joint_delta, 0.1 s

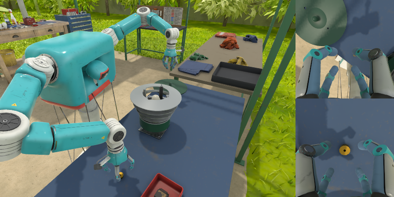R joints 60 73 -80 114 76 -67 -57, 389 -339 58, 1 -1 -100, -40 92 -1, 71, tips 0 -43 123, 42 0 123, 0 42 123, -42 0 123. L joints 106 84 -109 107 -72 73 23, 432 384 246, -1 0 -100, 97 -25 0, 44, tips 0 29 123, 28 0 123, 0 -28 123, -29 0 123. Torso joints 445. Base. Camera 629 -704 679, -26 80 -54, 95 31 1

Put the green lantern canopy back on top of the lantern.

R500500500500500500500501t500499500i500500500m500500500r500500500 L457528477472480463437501t500500500i501500500m500500500r500500500
